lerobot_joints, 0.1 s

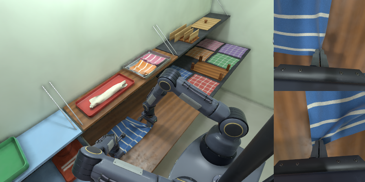R joints -18 72 -25 87 18 27 -97, 509 -125 32, 0 7 -100, 100 0 0, 1. L joints 19 67 19 88 -61 39 -49, 507 181 32, 0 -7 -100, -100 0 0, 2. Torso joints 589. Base. Camera 53 343 1013, 55 -48 -69, -72 -69 -10
{"right_j1.pos": -18.1, "right_j2.pos": 71.7, "right_j3.pos": -25.1, "right_j4.pos": 86.7, "right_j5.pos": 17.6, "right_j6.pos": 26.9, "right_j7.pos": -96.7, "right_grip.pos": 1, "left_j1.pos": 19.0, "left_j2.pos": 67.2, "left_j3.pos": 19.3, "left_j4.pos": 88.3, "left_j5.pos": -60.9, "left_j6.pos": 39.0, "left_j7.pos": -48.8, "left_grip.pos": 2, "t1.pos": 589.4, "forward.pos": 0.0, "left.pos": 0.0, "turn_left.pos": 0.0}

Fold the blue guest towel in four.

{"right_j1.pos": -18.9, "right_j2.pos": 69.4, "right_j3.pos": -25.2, "right_j4.pos": 88.7, "right_j5.pos": 17.3, "right_j6.pos": 26.6, "right_j7.pos": -96.7, "right_grip.pos": 0, "left_j1.pos": 18.9, "left_j2.pos": 65.2, "left_j3.pos": 19.9, "left_j4.pos": 89.8, "left_j5.pos": -60.7, "left_j6.pos": 39.6, "left_j7.pos": -48.5, "left_grip.pos": 2, "t1.pos": 590.1, "forward.pos": 0.0, "left.pos": 0.1, "turn_left.pos": 0.0}
